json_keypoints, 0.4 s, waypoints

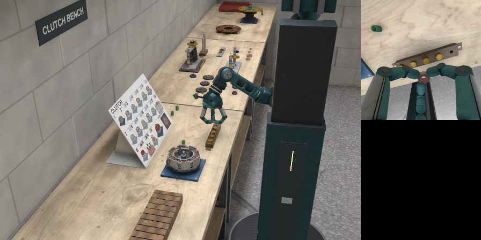R 6 362 938, 0 -3 -100, 61 -79 2, 20, tips 0 -12 135, 18 11 136, -19 11 136. Base. Camera -1758 154 1905, 86 18 -47, 19 -98 -2
{"arm": {"points": [6.2, 365.4, 1058.0, -6.3, 378.1, 937.7, 18.2, 346.4, 938.4], "thumb": [0.0, -11.6, 135.4], "index": [18.5, 10.7, 135.5], "middle": [-19.1, 11.0, 135.7]}, "base": [0.0, 0.0, 0.000]}

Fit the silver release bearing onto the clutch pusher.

{"arm": {"points": [-137.1, 418.4, 1067.7, -149.3, 421.9, 947.7, -126.9, 410.4, 947.8], "thumb": [0.0, -9.7, 134.1], "index": [11.5, 7.3, 131.9], "middle": [-11.1, 7.0, 130.7]}, "base": [-0.1, 0.0, 0.000]}
